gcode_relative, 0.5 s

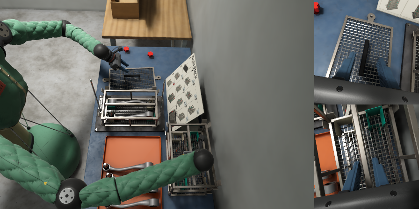R 1033 -346 193, 2 44 -90, 100 -5 0, 25. L 722 278 120, 67 1 -75, 2 -100 0, 45. Base. Camera 784 -694 1221, 9 53 -85, 100 -8 5

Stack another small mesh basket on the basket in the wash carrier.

T1 G91 G1 X0.3 Y-0.2 Z25.9 A0.0 B0.1 C0.0 S0.0
T2 G91 G1 X0.7 Y-0.3 Z-0.6
